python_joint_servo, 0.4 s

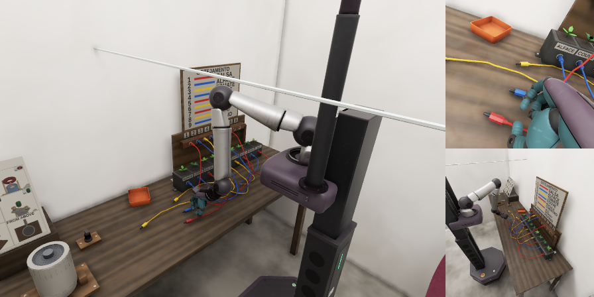R joints -26 76 16 111 33 -54 14, 416 252 40, 8 29 -96, 97 -26 0, 10, tips 18 29 106, 17 65 107, 7 44 74, -10 40 66, -21 39 60. Torso joints 830. Base. Camera -361 864 834, 64 -64 -43, -70 -72 3
arm.servo_j([-0.451, 1.328, 0.272, 1.941, 0.584, -0.936, 0.236])
arm.gripper.move(0.010)
arm.move_thumb(0.018, 0.029, 0.106)
arm.move_index(0.017, 0.065, 0.107)
arm.move_middle(0.007, 0.044, 0.074)
arm.move_ring(-0.010, 0.040, 0.066)
arm.move_little(-0.021, 0.039, 0.060)
torso.move(0.830)
base.move(0.000, 0.000, 0.000)

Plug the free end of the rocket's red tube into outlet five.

arm.servo_j([-0.481, 1.382, 0.271, 1.861, 0.580, -0.913, 0.210])
